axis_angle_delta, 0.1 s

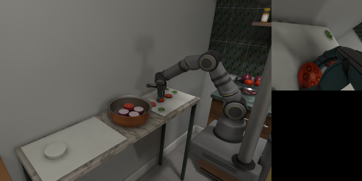R 530 -36 21, 1 -1 -100, 37 -93 1, 53, tips 13 6 104, 18 72 105, 4 72 105. Base. Camera -152 936 586, 63 -67 -40, -72 -69 2

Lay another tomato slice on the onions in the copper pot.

position: 0.0 0.1 0.4; gripper: 3.8; thumb: 0.0 0.3 0.0; index: 0.0 -0.2 0.0; middle: 0.0 -0.1 0.0
base: 0.0 0.0 0.0
